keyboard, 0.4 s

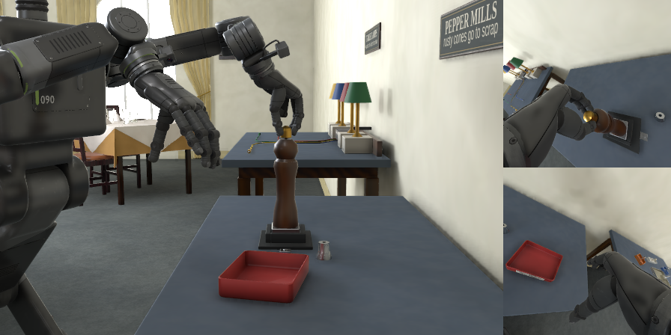R -111 111 892, 0 100 0, 89 0 -46, 96, tips 15 -12 123, 21 106 124, 4 106 125, -13 107 122, -28 104 102. L 76 96 1254, 0 100 -1, -78 0 -62, 17, tips 15 -30 124, 24 -62 125, 6 -62 125, -10 -43 56, -22 -42 51. Base. Camera 355, 0 14 99, 100 1 0

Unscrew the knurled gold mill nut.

R> s1 L> r1 s1 q30 x13 thumb 0 17 5 index 2 -9 3 middle 0 -8 4
